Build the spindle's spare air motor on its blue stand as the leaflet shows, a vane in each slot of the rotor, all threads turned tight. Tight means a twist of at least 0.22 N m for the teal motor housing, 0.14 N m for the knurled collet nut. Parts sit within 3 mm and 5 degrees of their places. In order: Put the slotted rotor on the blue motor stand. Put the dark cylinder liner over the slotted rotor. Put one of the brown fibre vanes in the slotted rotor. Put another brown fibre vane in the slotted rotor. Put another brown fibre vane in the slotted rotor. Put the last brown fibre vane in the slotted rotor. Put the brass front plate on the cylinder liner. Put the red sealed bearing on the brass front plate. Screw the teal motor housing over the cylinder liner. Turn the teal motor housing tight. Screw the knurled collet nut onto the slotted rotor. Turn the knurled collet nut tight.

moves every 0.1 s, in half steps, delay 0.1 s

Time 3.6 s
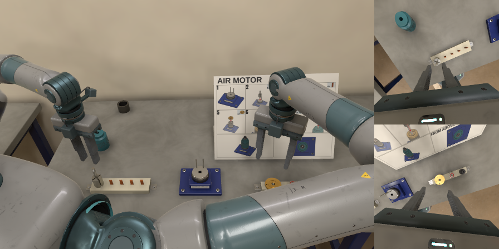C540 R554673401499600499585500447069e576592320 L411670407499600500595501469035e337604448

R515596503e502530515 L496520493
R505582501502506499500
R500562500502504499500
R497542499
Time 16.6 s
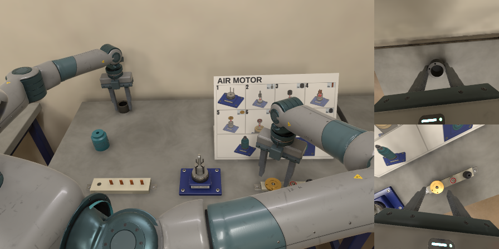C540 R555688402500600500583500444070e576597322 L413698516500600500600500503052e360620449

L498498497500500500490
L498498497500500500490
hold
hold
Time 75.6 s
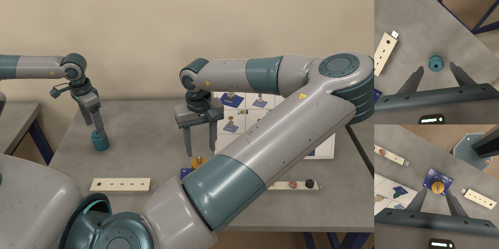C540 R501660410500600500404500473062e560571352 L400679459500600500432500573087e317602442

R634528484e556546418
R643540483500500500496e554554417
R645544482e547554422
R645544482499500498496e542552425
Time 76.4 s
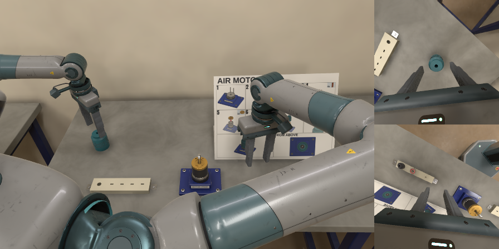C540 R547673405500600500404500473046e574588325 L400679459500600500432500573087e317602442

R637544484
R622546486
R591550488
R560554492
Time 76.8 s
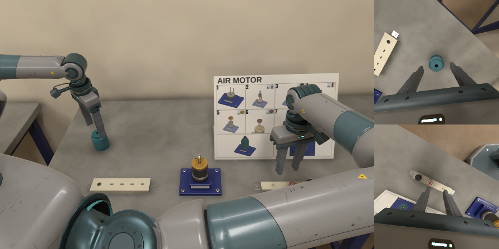C540 R568681402500600500404500473043e576595319 L400678458500600500432500573087e317602442

R532548495
R513534499
R503518498
hold
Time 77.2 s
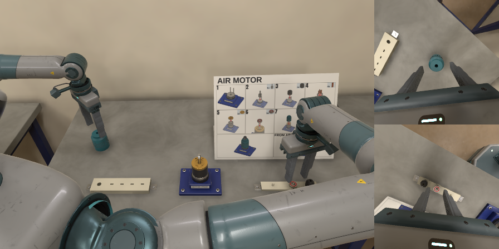C540 R573688402500600500404500473043e577598320 L400679459500600500432500573087e317602442

hold
R497498499
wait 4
R496496500
hold
hold
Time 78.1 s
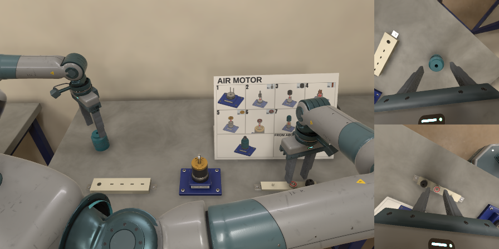C540 R573688402501600500404501473043e577598320 L400678458500600500432500573087e317602442

hold
hold
R497506499e498496508
R497516499e498502513
R497532499e498506513
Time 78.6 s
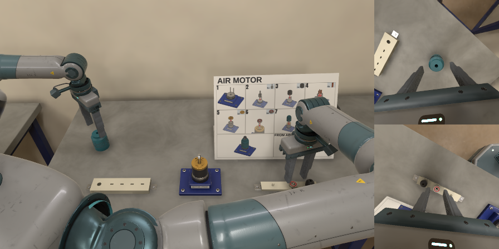C540 R572689402501600500404501473043e577598320 L400679458500600500432500573087e317602442

R497540499e498512517
R497538499e498512517
R499528498e499508510
hold
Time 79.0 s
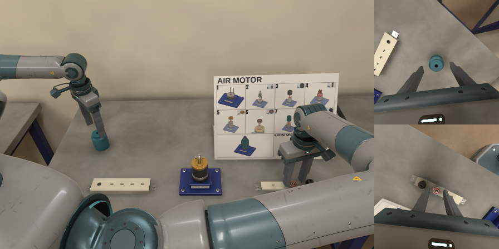C540 R572696403501600500404501473043e576599322 L400678459500600500432500573087e317602442

R498506497500500500460
R498500497500500500460
R496498498500500500465
R497498499
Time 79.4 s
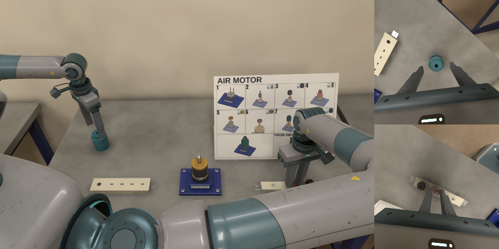C540 R572697402500600500404500473024e576600322 L400678458500600500432500573087e317602442

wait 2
R499486498
R497470499
R492442498
R478420499
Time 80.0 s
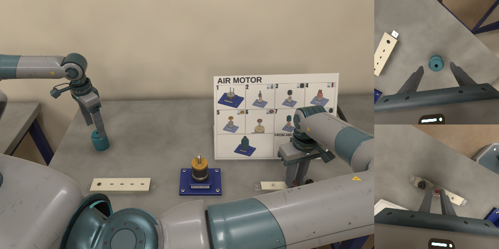C540 R572693402500600500404500473024e577599321 L400679459500600500432500573087e317602442

R446410504
R409412507e492462518
R379420511e489456532
R363426511e484452544
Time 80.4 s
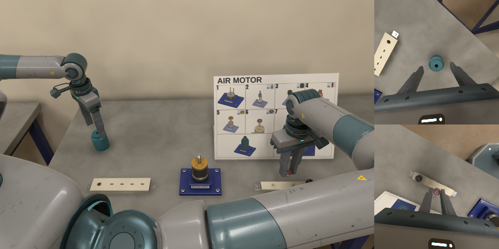C540 R560679404501600501404501473024e576593321 L400678458500600500432500573087e317602442

R358430511
R355430511
R355430511
R355432511e466446573
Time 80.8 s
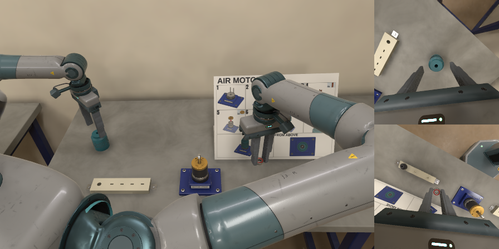C540 R534667406501600500404501473024e573586330 L400679459500600500432500573087e317602442

R355436511e461442579
R354442512e453442586
R355456511e447450591
R362476509e446460590
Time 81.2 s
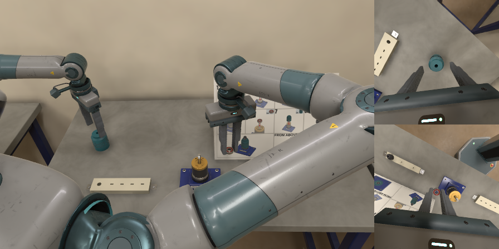C540 R514659408501600500404501473024e566576343 L400679459500600500432500573087e317602442

R384500508e453476581
R412518505e461490567
R445528502
R472528500
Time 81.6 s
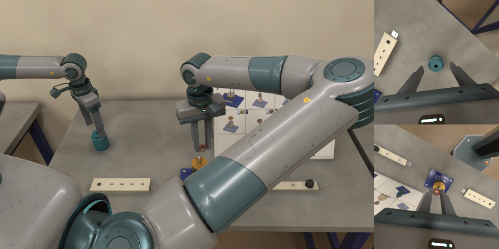C540 R497660410501600500404501473024e559573355 L400679459500600500432500573087e317602442

R489518497
hold
hold
R499500498
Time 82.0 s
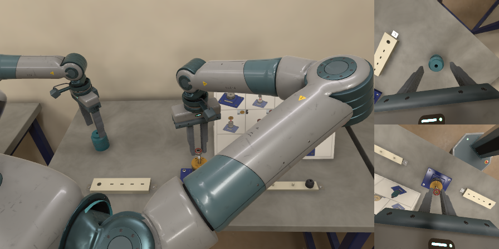C540 R496663410500600500404500473024e558574356 L400679459500600500432500573087e317602442

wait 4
R502500496
hold
hold
hold
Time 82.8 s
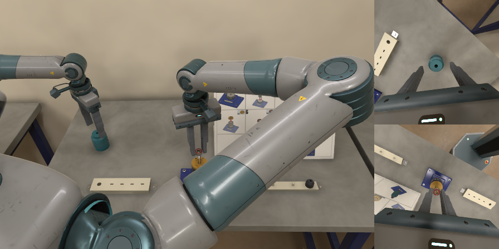C540 R496663410500600500404500473024e559574356 L400679459500600500432500573087e317602442

hold
R499500498
R499504498
R499508498
R499510498
R499510498
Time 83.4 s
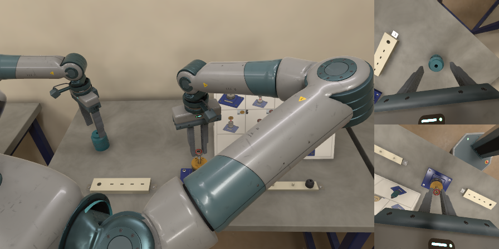C540 R496664410500600500404500473024e559575356 L400679459500600500432500573087e317602442

R499510498
R499510498
R499512498
R499512498
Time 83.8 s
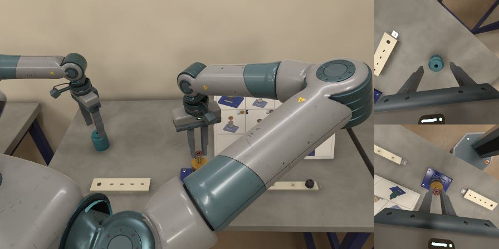C540 R496666410500600500404500473024e559576357 L400679459500600500432500573087e317602442

R501512497
R501512497
R499510498
R499510498
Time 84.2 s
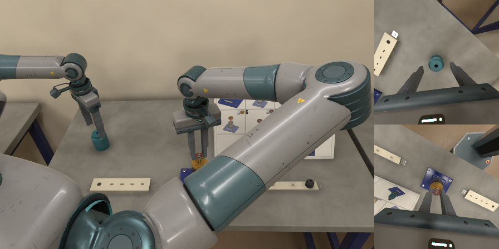C540 R496668410500600500404500473024e559577357 L400679459500600500432500573087e317602442

R499512498
R499498498
hold
hold
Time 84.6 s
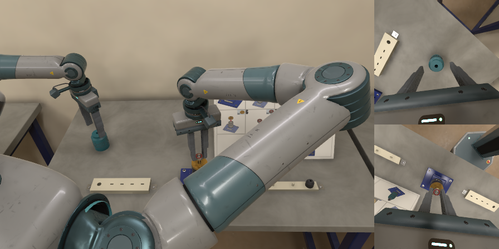C540 R496668410501600500404501473024e559577358 L400679458500600500432500573087e317602442

hold
hold
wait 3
R496498498
R498498497
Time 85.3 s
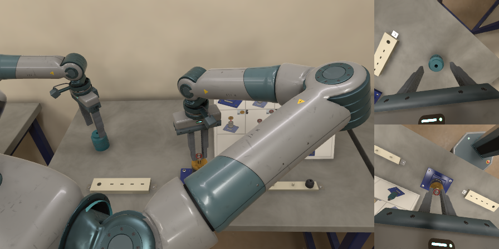C540 R496668410500600500404500473024e559577357 L400679459500600500432500573087e317602442

hold
R500500496
R502500496
R503500498
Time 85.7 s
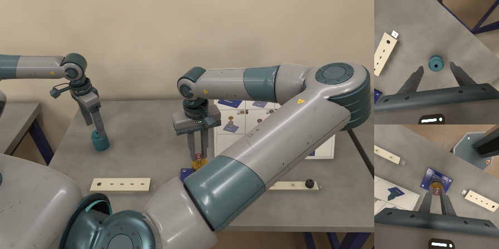C540 R496668410500600500404500473024e559577357 L400679459500600500432500573087e317602442

hold
R501500502
hold
R498498501
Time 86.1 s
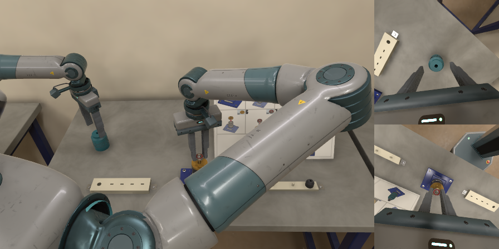C540 R497669410500600500404500473024e559578357 L400679459500600500432500573087e317602442

R496498500
R496498498
R495498496
hold
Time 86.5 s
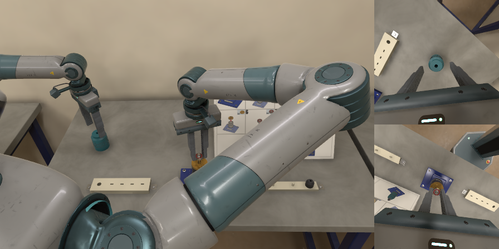C540 R496669410500600500404500473024e559577358 L400679459500600500432500573087e317602442

R501498497
R501502497
R501506497
R501508497
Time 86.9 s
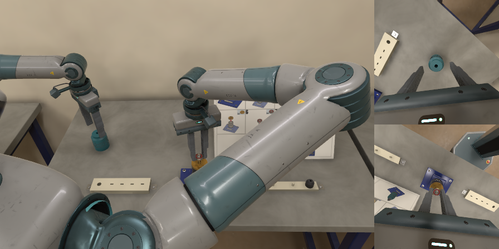C540 R496669410500600500404500473024e559578358 L400679459500600500432500573087e317602442

R499510498
R499510498
R499510498
R499510498
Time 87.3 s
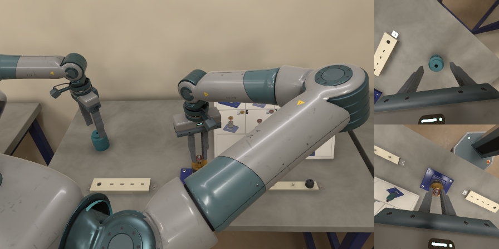C540 R496671410500600500404500473024e559579358 L400679459500600500432500573087e317602442

R499510498
R499512498
R499512498
R499510498
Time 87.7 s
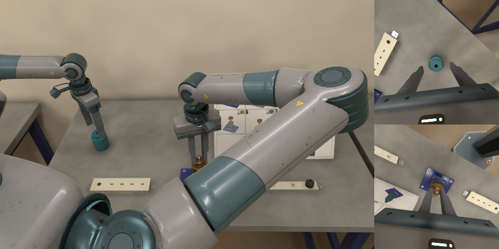C540 R496673410500600500404500473024e559580359 L400679459500600500432500573087e317602442

R499510498
hold
hold
hold
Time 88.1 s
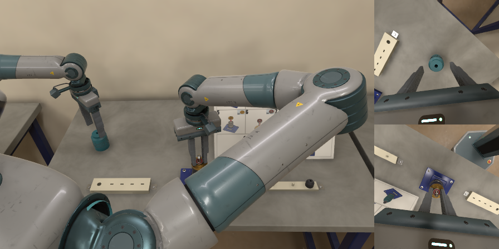C540 R496674410500600500404500473024e559581359 L400678459500600500432500573087e317602442

R499502498500500500513 L501506497
L501514497
L503528498
R501498497 L502538499
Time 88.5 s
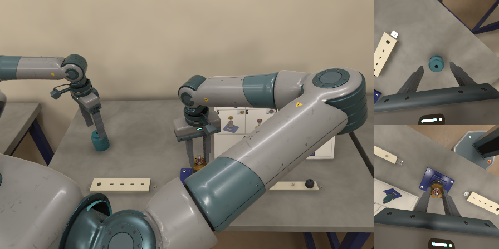C540 R496675410500600500404500473037e559581359 L400681458500600500432500573087e317603442

L502544499
R501496497 L499546498
R499488498 L499546498
R499476498 L499544498
